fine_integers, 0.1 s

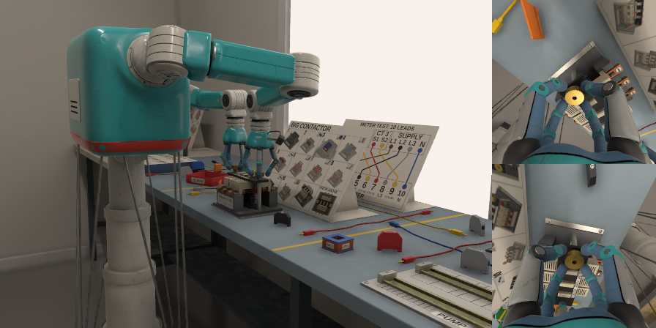R 391 -47 130, 0 0 -100, -86 51 0, 33, tips 0 -23 123, 23 0 123, 0 23 123, -23 0 123. L 381 104 130, 1 0 -100, 99 14 1, 32, tips 0 23 123, 22 0 123, 0 -22 123, -22 0 123. Base. Camera -297 -1329 381, 44 88 -15, 89 -45 0
39086,-4708,12985,15546,-27278,-55,3287,0,-2316,12334,2285,0,12279,0,2311,12307,-2310,0,12299,38111,10396,12968,20565,23644,66,3160,0,2277,12308,2247,0,12330,0,-2223,12280,-2229,0,12281,0,0,0

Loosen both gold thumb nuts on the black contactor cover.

39045,-4750,12946,8616,-30191,-65,3282,0,-2303,12344,2254,0,12274,0,2323,12302,-2322,0,12294,38117,10445,13030,25611,18089,154,3122,0,2207,12328,2234,0,12334,0,-2226,12253,-2186,0,12281,0,0,-1
